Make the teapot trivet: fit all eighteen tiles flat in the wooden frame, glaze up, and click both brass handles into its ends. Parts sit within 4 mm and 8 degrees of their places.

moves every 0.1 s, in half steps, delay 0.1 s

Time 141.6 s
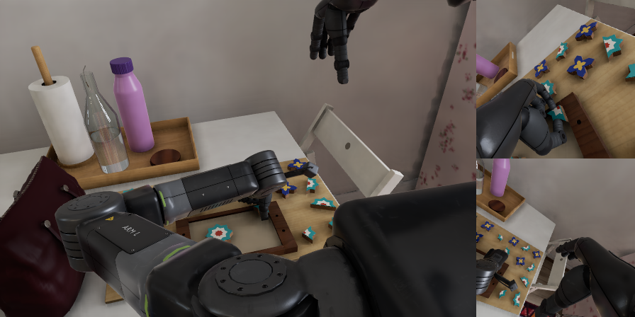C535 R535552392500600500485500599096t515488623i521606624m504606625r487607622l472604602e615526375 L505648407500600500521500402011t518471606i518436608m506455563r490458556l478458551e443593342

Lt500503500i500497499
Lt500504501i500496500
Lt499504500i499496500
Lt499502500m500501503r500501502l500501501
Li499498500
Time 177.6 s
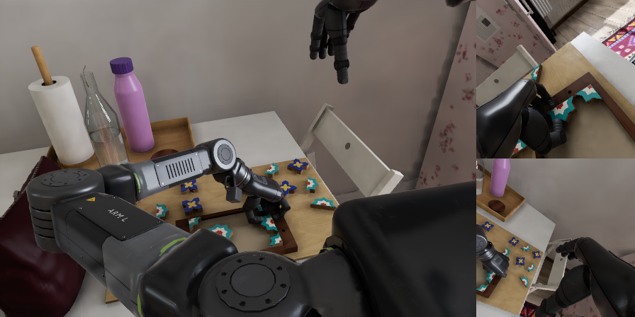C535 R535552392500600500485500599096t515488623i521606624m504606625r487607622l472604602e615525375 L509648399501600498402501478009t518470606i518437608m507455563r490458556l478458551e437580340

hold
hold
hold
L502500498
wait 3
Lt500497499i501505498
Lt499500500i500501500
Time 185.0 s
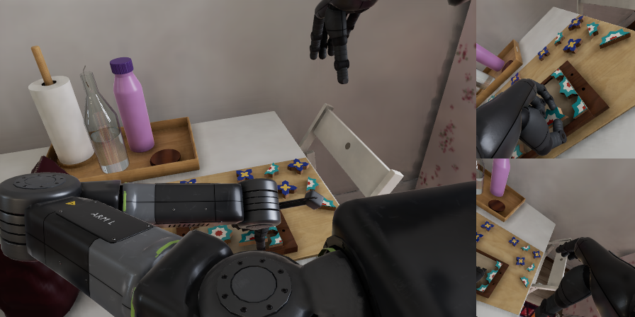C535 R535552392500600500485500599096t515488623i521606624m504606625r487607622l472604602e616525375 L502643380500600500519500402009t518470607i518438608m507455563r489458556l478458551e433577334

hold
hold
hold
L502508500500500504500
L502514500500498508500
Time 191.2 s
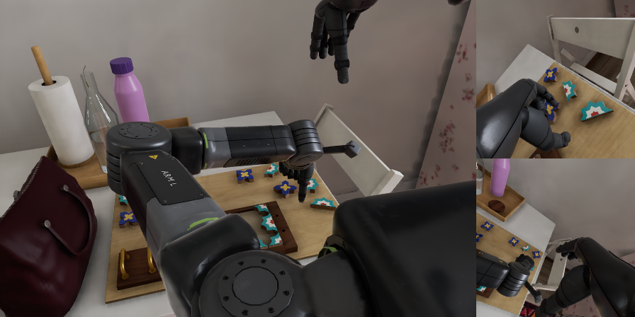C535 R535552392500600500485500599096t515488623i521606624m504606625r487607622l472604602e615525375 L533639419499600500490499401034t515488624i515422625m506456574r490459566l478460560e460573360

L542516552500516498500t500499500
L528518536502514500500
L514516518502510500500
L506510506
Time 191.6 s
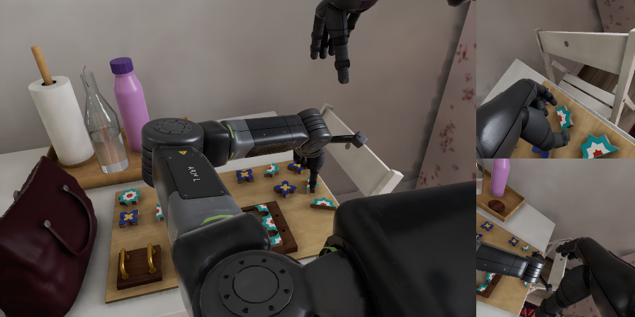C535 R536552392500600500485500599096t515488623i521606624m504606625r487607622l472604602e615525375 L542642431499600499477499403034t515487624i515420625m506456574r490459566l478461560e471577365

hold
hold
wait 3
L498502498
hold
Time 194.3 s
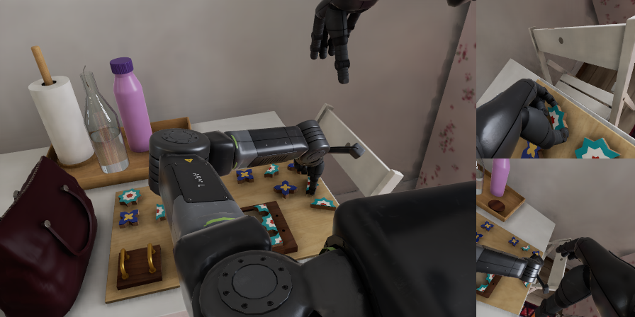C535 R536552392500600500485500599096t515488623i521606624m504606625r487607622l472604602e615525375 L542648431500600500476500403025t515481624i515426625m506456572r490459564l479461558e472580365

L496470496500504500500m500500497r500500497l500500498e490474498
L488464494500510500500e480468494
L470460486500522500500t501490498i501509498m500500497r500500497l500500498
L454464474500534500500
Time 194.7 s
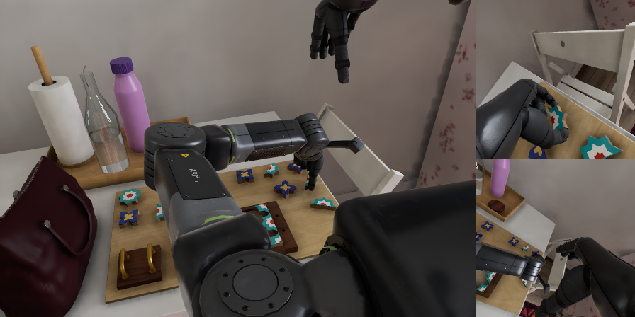C535 R536552392500600500485500599096t515488623i521606624m504606625r487607622l472604602e615525375 L541643431500600500473500404025t515482625i515427626m506456568r490460560l479460555e470577364

L430474464500540500500m500500497r500499497l500499498
L414488456500542498500
L406498454500540498500t501491499m500499497l500499498e410488440
L406500452500540500500
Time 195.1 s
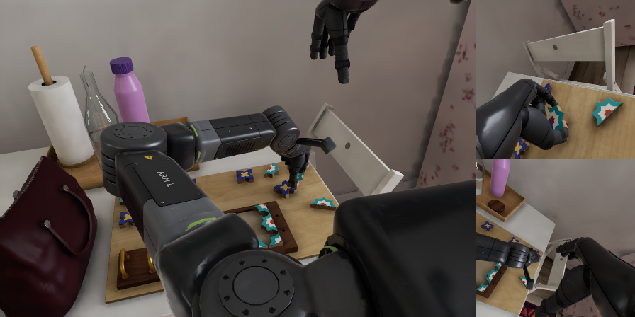C535 R535552392500600500485500599096t515488623i521606624m504606625r487607622l472604602e616525375 L526637423500600500447500415025t515481624i515426625m506456565r490459557l478459552e450572353

L406500452498540500500r500499499l500499499
L408500452498540500500
L406502452498540500500
L406504452500542500500r499499499
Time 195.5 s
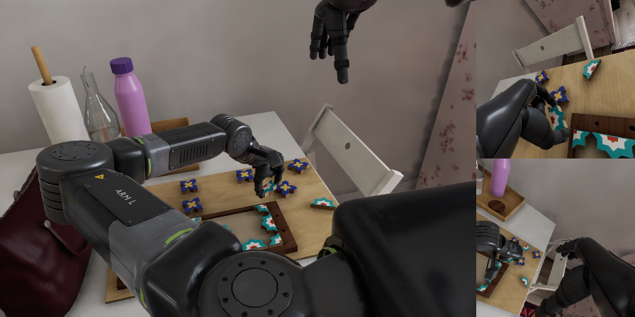C535 R535552392500600500485500599096t515488623i521606624m504606625r487607622l472604602e615525375 L507637414500600500426500433026t515481624i515427625m506455563r490458556l478458551e436573340

L408502454500540500500
L410504454498540500500e466508446
L418506458498540500500e476504460
L432510464500540500500
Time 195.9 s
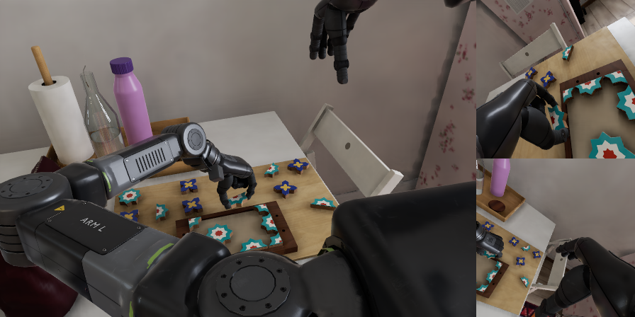C535 R535552392500600500485500599096t515488623i521606624m504606625r487607622l472604602e615525375 L490637406500600500412500453026t515482624i515427625m506455563r490457556l478458551e430576331

L450514474500536502500
L470514484500528502500
L486508492498516500500
hold
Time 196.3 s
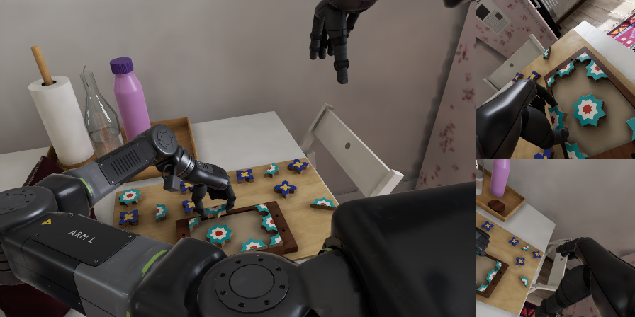C535 R535552392500600500485500599096t515488623i521606624m504606625r487607622l472604602e616526375 L479640400500600501403500477026t515482624i515427625m506455563r490457556l478458551e428578327

hold
L502502498500500502500
hold
hold
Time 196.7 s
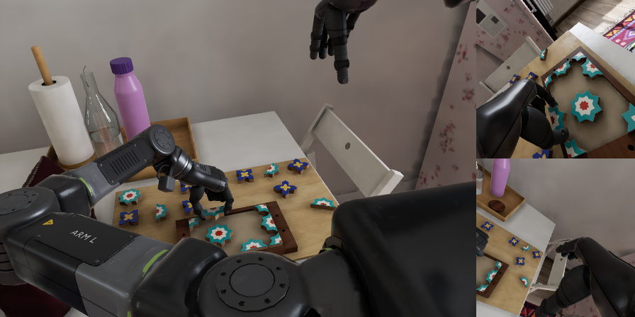C535 R535552392500600500485500599096t515488623i521606624m504606625r487607622l472604602e616526375 L478640400500600500402500478026t515482624i515427625m506455563r490457556l478458551e428578327

L504506498
L506514496502500500500
L506520496
L502518498
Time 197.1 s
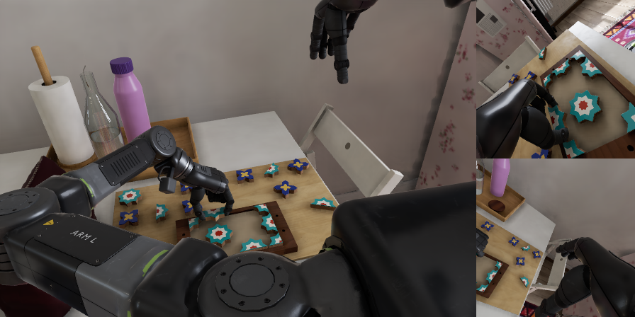C535 R535552392500600500485500599096t515488623i521606624m504606625r487607622l472604602e616526375 L479641400500600500402500478026t515482624i515427625m506455563r490457556l478458551e428578327

L500516500
L502512500
L502508500
L502506500
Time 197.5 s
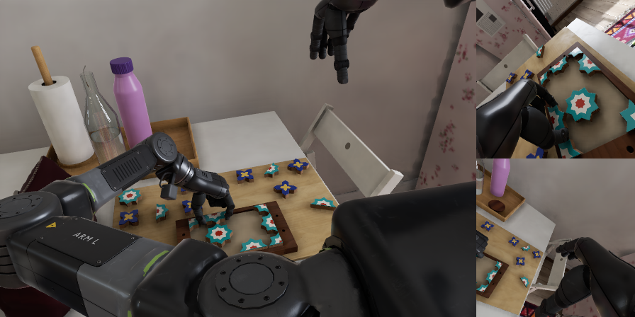C535 R535552392500600500485500599096t515488623i521606624m504606625r487607622l472604602e616526375 L479645400500600500402500478026t515482624i515427625m506455563r490457556l478458551e429580327

hold
hold
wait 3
L504500498
hold
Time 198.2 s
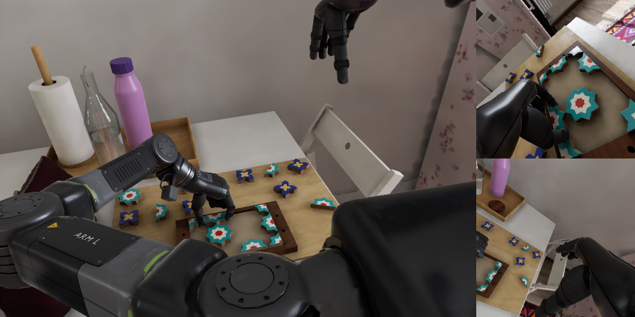C535 R535552392500600500485500599096t515488623i521606624m504606625r487607622l472604602e616526375 L479645400500600500402500478026t515482624i515427625m506455563r490457556l478458551e429580327

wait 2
Lt500495499i501504499
Lt500499500i500501500
Lt500501500i500499500
Lt500502500i500499500
Lt500502500i500498500
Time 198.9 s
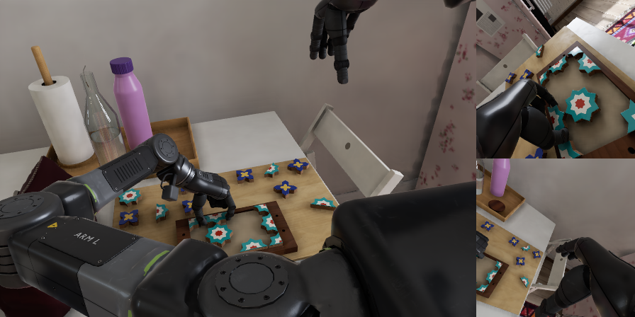C535 R535552392500600500485500599096t515488623i521606624m504606625r487607622l472604602e616526375 L479645400500600500402500478030t515484624i515424625m506455563r490457556l478458551e429580327

Lt500502500i500498500
hold
Li500498500m500501505r500500503l501502502
L502496498i500499500m500501506r500501504l501503503
L502484498m500500506r500502507l501502505
L506472506500494500500m500500506r500501504
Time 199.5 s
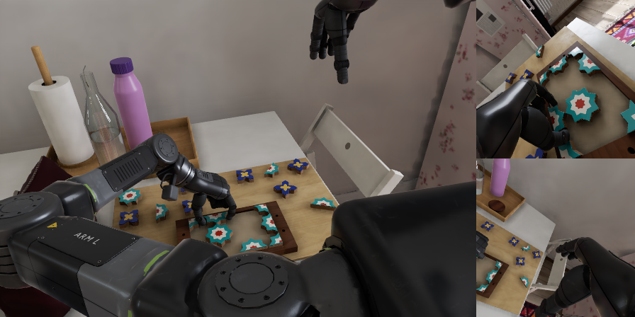C535 R535552392500600500485500599096t515488623i521606624m504606625r487607622l472604602e616526375 L479644400500600500402500478031t515485624i515422625m506456569r490459560l479461554e429580327

L514466516500484500500t500499500m500501505r500500504l500500503
L532474536500474500500r500500502e510480522
L552488560500466500500m500500502r500500502l500500502
L566498580500464500500r500500502
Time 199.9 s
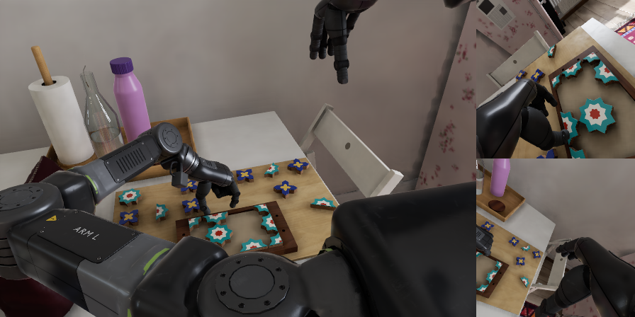C535 R535552392500600500485500599096t515488623i521606624m504606625r487607622l472604602e616526375 L485639407500600500407500463030t515484624i515422625m506457574r490459564l478461558e431577331

L572500590500462500500l501500502
L576500594502462500500r500501501
L576500594502462502500e570486578
L576500592502462502500e576484574
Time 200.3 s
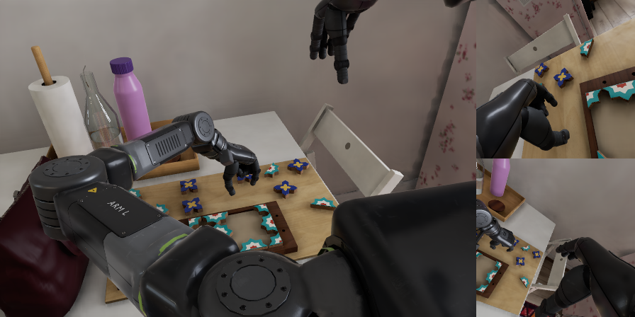C535 R535552392500600500485500599096t515488623i521606624m504606625r487607622l472604602e615525375 L499639425500600499420500440030t515484624i515422625m506456574r490460566l479461560e442576346

L576498594502462500500e586486574
L572506588502462500500e588492566
L564512580502462500500e588494556
L550518560502464500500
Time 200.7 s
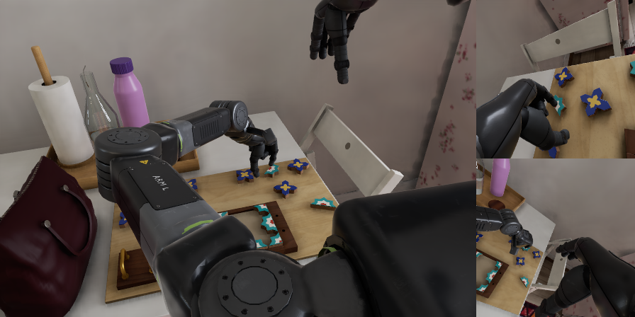C535 R535552392500600500485500599096t515488623i521606624m504606625r487607622l472604602e615525375 L513640444500600499438499421030t515484624i515422625m506456574r490460566l479461560e460574360

L532516540502470500500
L518516522502478502500
hold
hold
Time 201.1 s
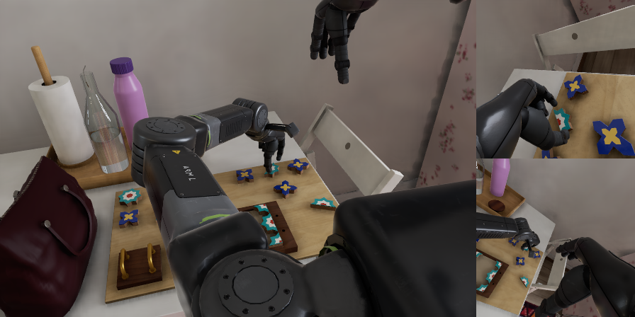C535 R536552392500600500485500599096t515488623i521606624m504606625r487607622l472604602e615525375 L518642449500600500451499413030t515484624i515422625m506456574r490460566l479461560e467574363

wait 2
L500502498500500500500
Lt500502500i500498500
L500514498
L500526498i500498500
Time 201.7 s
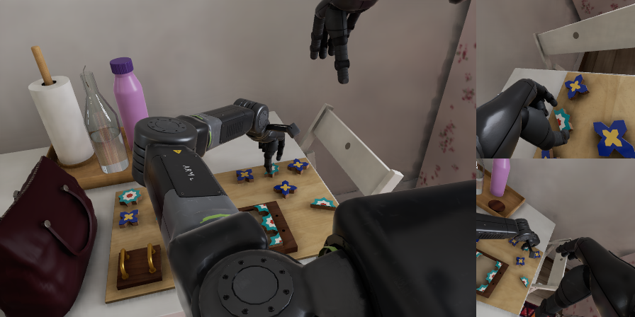C535 R535552392500600500485500599096t515488623i521606624m504606625r487607622l472604602e616525375 L517642450500600500451500413031t515485624i515421625m506456574r490460566l479461560e467575363

L500532498
L500526498
L502514498
hold
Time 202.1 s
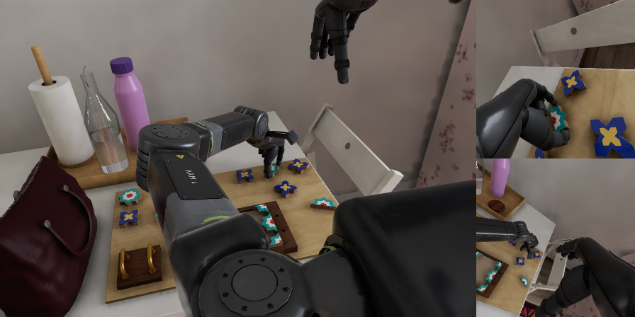C535 R535552392500600500485500599096t515488623i521606624m504606625r487607622l472604602e616525375 L517647450500600500451500413033t515486624i515420625m506456574r490460566l479461560e468577364

hold
hold
Lt500495500i500505500
hold
Lt500495500i500505500
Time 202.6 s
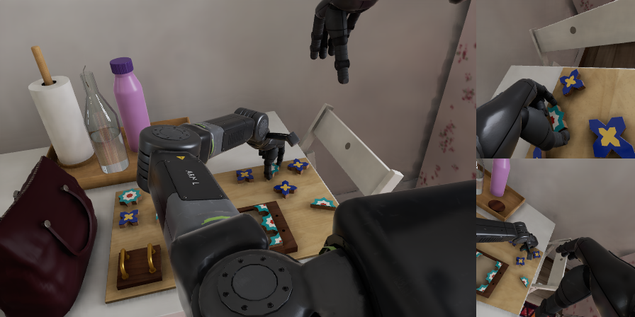C535 R535552392500600500485500599096t515488623i521606624m504606625r487607622l472604602e616525375 L517648449500600500451500413029t515484624i515423625m506456574r490460566l479461560e468578364

Lt500496500i500505500
Lt500499500i500502500
Lt500495499i501506499m500500499r500500499l500500499
Lt500492499i501508499m500500497r500500497l501500497
hold
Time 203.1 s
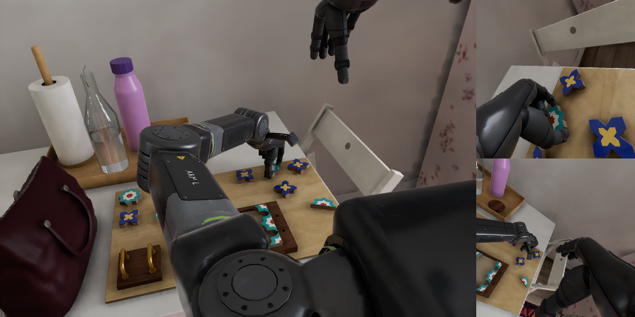C535 R536552392500600500485500599096t515488623i521606624m504606625r487607622l472604602e616525375 L517648449500600500451500413026t515482624i515426625m506456574r490460565l479461559e468578364

L500496498t501490499i501509499m500500497r500500497l501499497
L500488498m500500497r500500497l501500497
L500476496500502500500m500500497
L498468492500506500500m500500497r500500497l500500498
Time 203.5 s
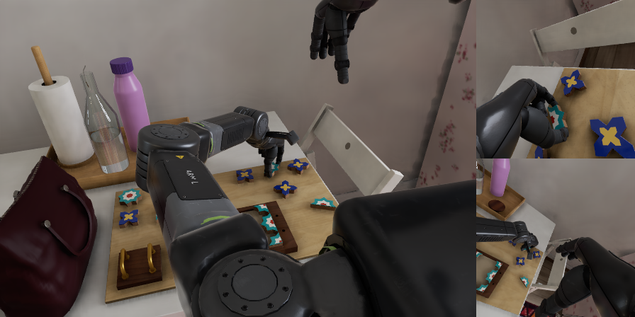C535 R535552392500600500485500599096t515488623i521606624m504606625r487607622l472604602e616525375 L517647449500600500451500413025t515481625i515426626m506456569r490460561l479461555e468577363

L492462478500516500500
L480460458500528500500m500500497r500499497l500499498
L470468436500538500500e434486466
L458482416500542500500m500500497r500499498e422492454
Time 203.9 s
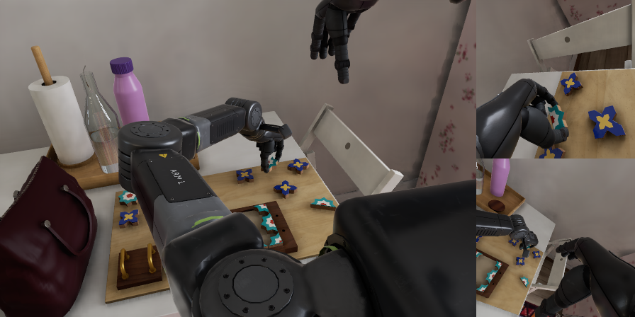C535 R536552392500600500485500599096t515488623i521606624m504606625r487607622l472604602e616525375 L514638442500600500437500423025t515481625i516426626m507456566r490459558l479460552e458574359

L454494404498542500500r500499499l500499499e420500444
L452498400498540500500e424508438
L454502400498540500500m500499499r500499499l500499499e432510438
L452502400498542500500e436510434
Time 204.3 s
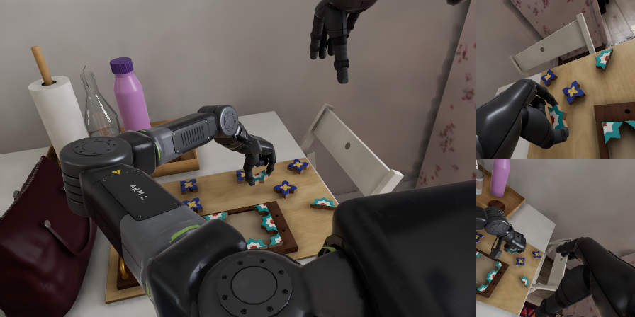C535 R535552392500600500485500599096t515488623i521606624m504606625r487607622l472604602e616525375 L504637423499600501418500443025t515481625i516426626m507456564r490458557l478459551e443574347

L456506406498542498500e446512440
L460510418498542498500r499499499l500499500e460512450
L472514436498538500500
L480514454498534500500
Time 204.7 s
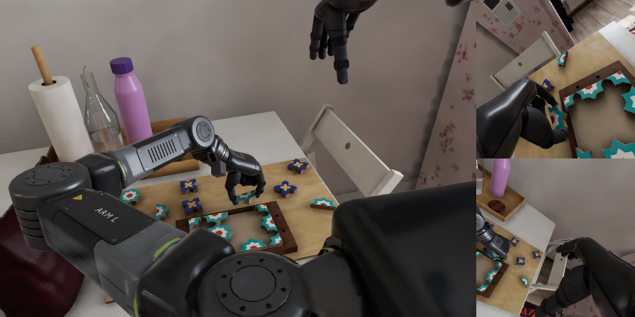C535 R535552392500600500485500599096t515488623i521606624m504606625r487607622l472604602e615525375 L497638408500600501406500465025t515481625i516426626m507455563r490458556l478458551e435576338

L490512474498524500500
L496508488
hold
hold
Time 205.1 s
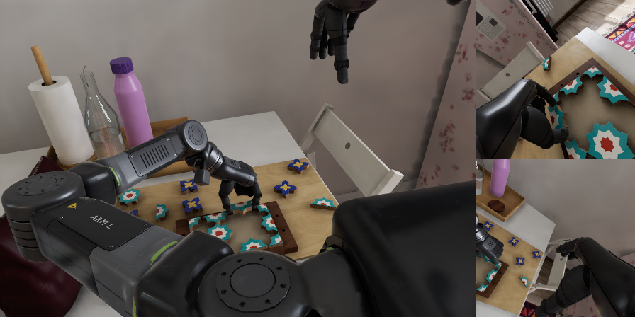C535 R535552392500600500485500599096t515488623i521606624m504606625r487607622l472604602e616525375 L494640403500600500402500479025t515481625i516426626m507455563r490457556l478458551e434578335

hold
L502508498
L502516496502500500500
L502520496
L502518498
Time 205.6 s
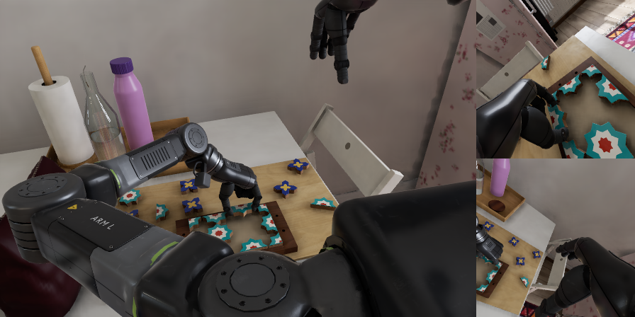C535 R535552392500600500485500599096t515488623i521606624m504606625r487607622l472604602e616525375 L494642403500600500402500478025t515481625i516426626m507455563r490457556l478458551e434579335

L500514500
L502512500
L502510500
hold
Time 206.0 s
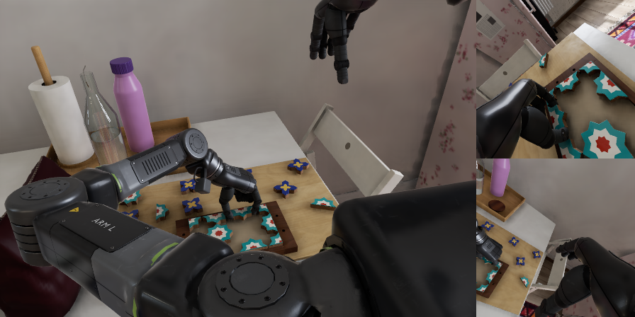C535 R535552392500600500485500599096t515488623i521606624m504606625r487607622l472604602e616525375 L494645403500600500402500478025t515481625i516426626m507455563r490457556l478458551e434580335

hold
hold
Lt500496499i500505499
Lt501500500i500501500
Lt500501500i500499500
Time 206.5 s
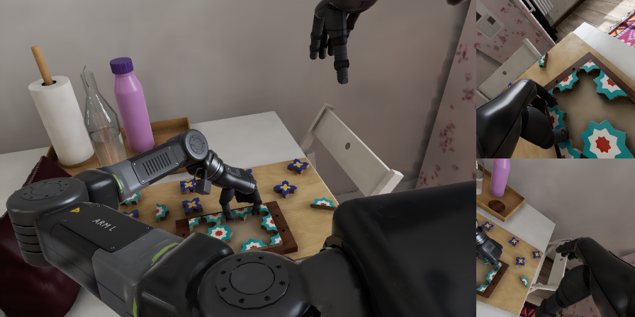C535 R535552392500600500485500599096t515488623i521606624m504606625r487607622l472604602e616525375 L494645403500600500402500478026t515482625i515425626m507455563r490457556l478458551e434581335

Lt500501500i500498500
Lt500502500i500498500
Lt500503500i500497500
Lm500500501r500500501
Lt500501500i500499500m500501505r500503503l500500503
L502496498m500501506l501502505
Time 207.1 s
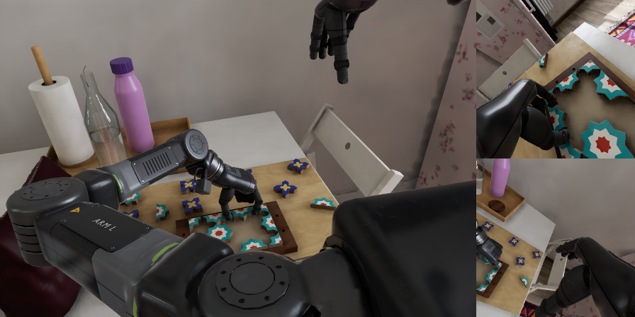C535 R535552392500600500485500599096t515488623i521606624m504606625r487607622l472604602e616525375 L494645403500600500402500478031t516485625i515422626m507455563r490457556l478458551e434581335

L502484498r500502503l501503503
L508474500500502500500m500500503l501502503
L518468502500508500500m500500503r500500502l500501502
L540474508500516500500m500500504r500499504l501501502e520486530
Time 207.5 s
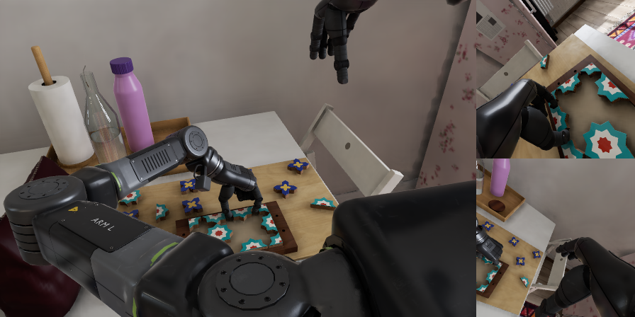C535 R535552392500600500485500599096t515488623i521606624m504606625r487607622l472604602e616525375 L495642403500600500402500479031t516485625i515422626m506456569r490461560l479460555e434579335

L566486514500520500500r500499504l500500502e536490548
L588498516500522500500m500500502r500499503
L596500518500522502500r500500502l500500502
L600500518500522502500r500500502
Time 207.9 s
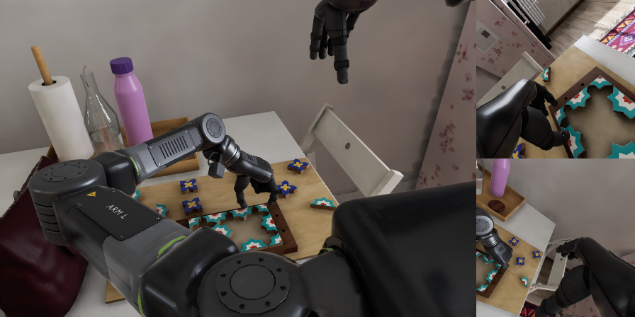C535 R535552392500600500485500599096t515488623i521606624m504606625r487607622l472604602e616525375 L509639406500600500400501493031t516485625i515422626m506456573r490460564l478461558e443579347

L602500518500522500500m500500501e572502560
L598502518500520500500e576500556
L598500518500520500500e582502554
L594504516500522500500e586508548
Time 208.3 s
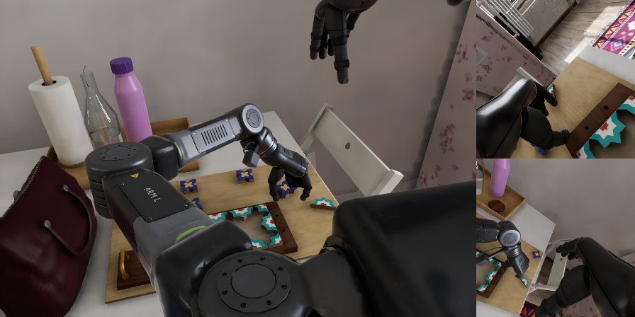C535 R535552392500600500485500599096t515488623i521606624m504606625r487607622l472604602e615525375 L528639411500600500400500508031t516485625i515422626m506456574r490460566l478461560e459580358

L582512514500522500500e582510540
L564516512502520500500
L544520508502516500500
L524514504500510500500
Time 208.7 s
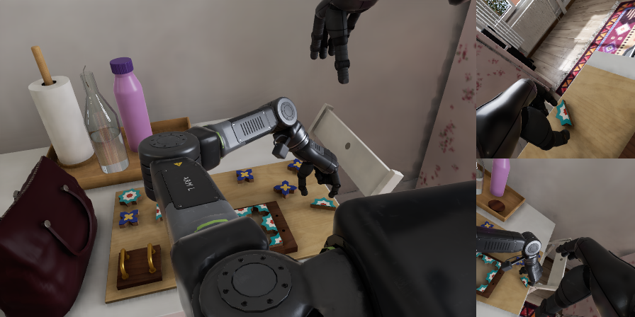C535 R536552392500600500485500599096t515488623i521606624m504606625r487607622l472604602e615525375 L543640413500600499402500521031t516485625i515422626m506456574r490460566l478461560e471582364

L510510500500506500500
hold
hold
hold
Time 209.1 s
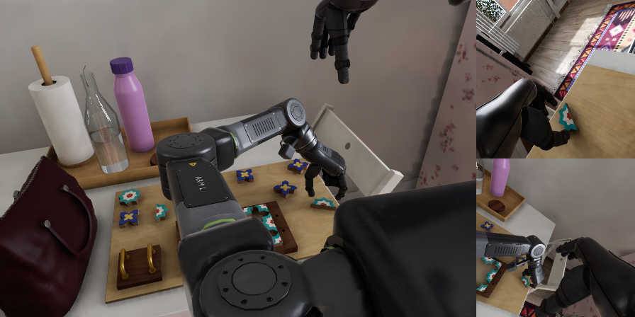C535 R536552392500600500485500599096t515488623i521606624m504606625r487607622l472604602e615525375 L546642414500600500404500527031t516485625i515422626m506456574r490460566l478461560e475583366

hold
L500500498
L498500498
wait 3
L500514498t500502500i500498500
L500526498
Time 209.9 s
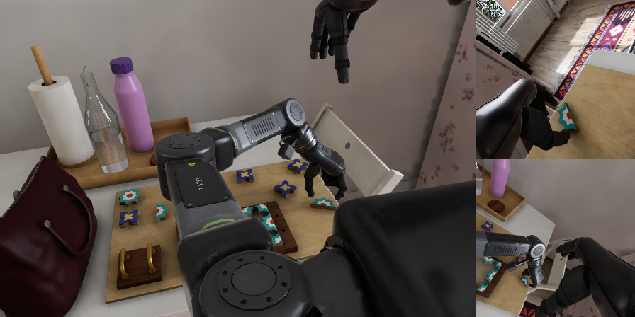C535 R536552392500600500485500599096t515488623i521606624m504606625r487607622l472604602e615525375 L545642414500600500404500526031t516485625i515422626m506456574r490460566l478461560e475583365

L500532496
L500526498
L500516498
hold
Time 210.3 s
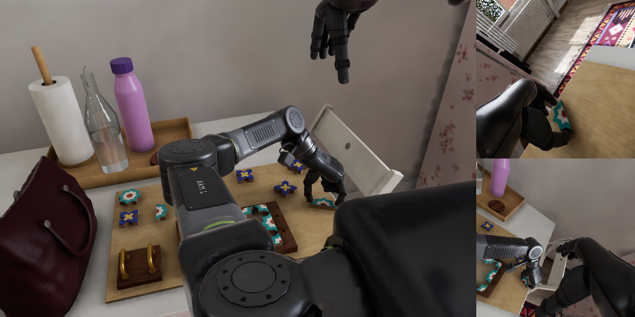C535 R536552392500600500485500599096t515488623i521606624m504606625r487607622l472604602e615525375 L545648414500600500404500526033t515486625i515420626m506456574r490460566l478461560e476586365

hold
L500502498t500497500i500503500
Lt500494500i500505500
Li500505500
Lt500495500i500506500
